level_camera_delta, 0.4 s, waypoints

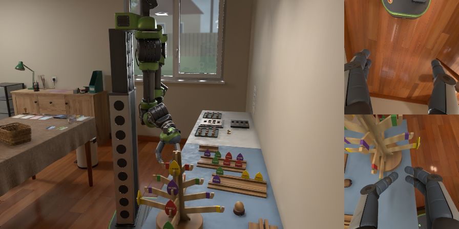R -24 445 977, -14 76 -63, -98 0 22, 14, tips 0 -16 146, 12 15 147, -12 15 147. L -154 518 2048, 0 100 0, -100 0 5, 126, tips 0 75 145, 12 -74 147, -12 -74 147. Base. Camera 1404, 0 24 97, 100 0 0

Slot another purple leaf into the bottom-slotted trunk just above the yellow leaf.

R643485596498451500499t500501500i500500500m500499500 L500500500 B500500500
